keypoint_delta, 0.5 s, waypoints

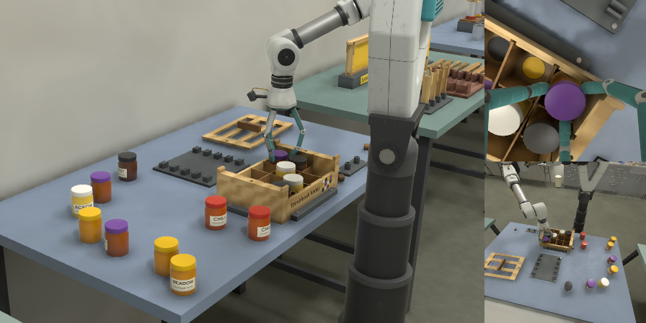R 123 727 1862, 0 100 -1, 58 1 82, 47, tips 0 -30 199, 26 15 199, -27 15 199. Base. Camera 800, 1 37 93, 100 -3 0

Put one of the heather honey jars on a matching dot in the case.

R500480498496500496504499508t500497500i503502500m497502501 B500499500
